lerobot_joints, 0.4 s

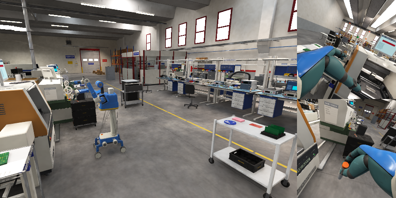R joints 77 84 -66 108 59 -103 139, 590 -423 1054, 44 -4 -90, -9 -100 0, 12, tips 15 31 124, 21 57 125, 4 59 125. L joints 70 89 0 87 80 -79 83, 531 410 1476, 69 -63 -35, -70 -70 -14, 96, tips 15 12 123, 21 -106 124, 4 -106 125. Torso joints 545. Base. Camera 393 3046 1805, -38 -89 -23, -92 39 -1
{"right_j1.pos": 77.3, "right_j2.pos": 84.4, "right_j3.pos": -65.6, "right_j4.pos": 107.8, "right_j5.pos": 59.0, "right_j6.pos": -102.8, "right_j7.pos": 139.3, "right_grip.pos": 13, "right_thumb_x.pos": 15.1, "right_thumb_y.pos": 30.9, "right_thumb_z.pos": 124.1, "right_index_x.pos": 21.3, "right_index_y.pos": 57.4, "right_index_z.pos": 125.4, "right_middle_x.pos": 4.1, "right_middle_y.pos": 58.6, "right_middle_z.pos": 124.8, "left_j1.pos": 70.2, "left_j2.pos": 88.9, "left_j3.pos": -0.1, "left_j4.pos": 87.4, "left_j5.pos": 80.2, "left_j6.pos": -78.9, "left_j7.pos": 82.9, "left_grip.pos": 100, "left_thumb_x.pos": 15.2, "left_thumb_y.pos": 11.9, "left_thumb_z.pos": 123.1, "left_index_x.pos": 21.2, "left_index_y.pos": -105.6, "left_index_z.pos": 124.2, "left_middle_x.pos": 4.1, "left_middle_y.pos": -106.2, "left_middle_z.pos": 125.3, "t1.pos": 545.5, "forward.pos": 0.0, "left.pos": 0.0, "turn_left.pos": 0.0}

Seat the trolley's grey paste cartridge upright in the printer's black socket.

{"right_j1.pos": 77.3, "right_j2.pos": 84.7, "right_j3.pos": -65.5, "right_j4.pos": 108.2, "right_j5.pos": 59.0, "right_j6.pos": -102.9, "right_j7.pos": 139.4, "right_grip.pos": 0, "right_thumb_x.pos": 17.0, "right_thumb_y.pos": 39.8, "right_thumb_z.pos": 121.7, "right_index_x.pos": 20.5, "right_index_y.pos": 49.9, "right_index_z.pos": 122.7, "right_middle_x.pos": 4.3, "right_middle_y.pos": 56.2, "right_middle_z.pos": 123.9, "left_j1.pos": 70.0, "left_j2.pos": 89.1, "left_j3.pos": 0.1, "left_j4.pos": 87.4, "left_j5.pos": 80.4, "left_j6.pos": -78.9, "left_j7.pos": 82.9, "left_grip.pos": 100, "left_thumb_x.pos": 15.1, "left_thumb_y.pos": 11.9, "left_thumb_z.pos": 123.1, "left_index_x.pos": 21.2, "left_index_y.pos": -105.6, "left_index_z.pos": 124.3, "left_middle_x.pos": 4.1, "left_middle_y.pos": -106.1, "left_middle_z.pos": 125.3, "t1.pos": 545.5, "forward.pos": 91.1, "left.pos": -25.8, "turn_left.pos": 7.1}
